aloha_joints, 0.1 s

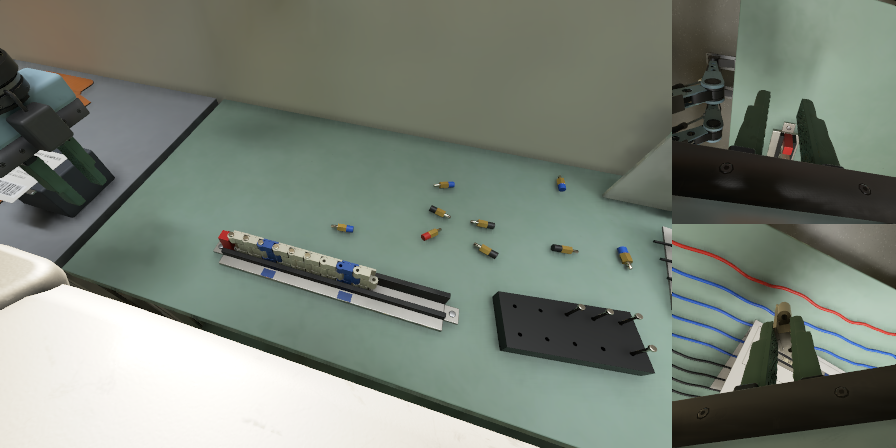R joints 110 89 -68 50 81 -100 -76, 322 -800 122, 1 0 -100, -59 81 -1, 13. L joints 115 89 -67 129 102 -105 -49, 340 410 156, 0 0 -100, 100 -1 0, 26. Torso joints 389. Base. Head 17 54. Camera 190 22 432, 56 17 -81, 30 -95 0
[2.000, 1.557, -1.170, 2.259, 1.787, -1.828, -0.849, 0.24, 1.924, 1.547, -1.178, 0.874, 1.412, -1.750, -1.319, 0.12, 0.389, 0.000, 0.000, 0.000, 0.302, 0.949]

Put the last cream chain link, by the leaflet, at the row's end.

[2.000, 1.557, -1.170, 2.259, 1.787, -1.828, -0.850, 0.24, 1.928, 1.543, -1.172, 0.868, 1.401, -1.760, -1.322, 0.00, 0.389, 0.000, 0.000, 0.000, 0.301, 0.947]
